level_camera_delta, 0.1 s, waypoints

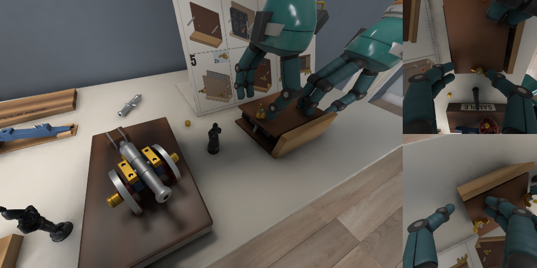R 246 173 250, -30 95 -5, -94 -30 -18, 56, tips 0 -37 145, 12 36 146, -12 36 147. L 108 150 242, 0 100 1, 38 1 -93, 59, tips 0 40 146, 12 -36 147, -12 -36 147. Base. Head 15 45. Camera 226, 0 71 71, 100 0 0

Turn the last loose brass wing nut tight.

R500515499500501495485t500500500i500497502m500494500 L499501501500501501498t500498500i500500500m500499500 B500500500 E501500
